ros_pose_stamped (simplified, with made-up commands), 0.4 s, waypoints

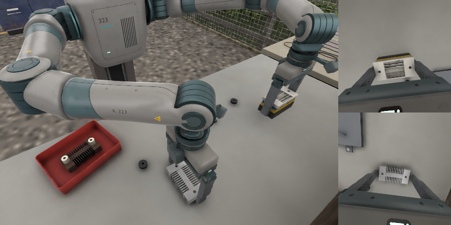R 747 -108 31, 0 -1 -100, 100 -5 0, 122. L 726 301 67, 0 0 -100, -2 -100 0, 110. Base. Camera 927 -278 512, -60 39 -70, 56 83 -1
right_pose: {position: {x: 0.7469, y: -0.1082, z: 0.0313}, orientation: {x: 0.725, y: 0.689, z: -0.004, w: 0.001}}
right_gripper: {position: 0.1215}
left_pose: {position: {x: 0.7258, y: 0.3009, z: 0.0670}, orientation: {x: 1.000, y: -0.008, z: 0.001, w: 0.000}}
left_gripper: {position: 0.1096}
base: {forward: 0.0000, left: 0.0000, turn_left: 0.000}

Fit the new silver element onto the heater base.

right_pose: {position: {x: 0.7458, y: -0.1088, z: 0.0155}, orientation: {x: 0.725, y: 0.689, z: -0.003, w: 0.001}}
left_pose: {position: {x: 0.7255, y: 0.3008, z: 0.0680}, orientation: {x: 1.000, y: -0.008, z: 0.002, w: 0.000}}
left_gripper: {position: 0.0995}
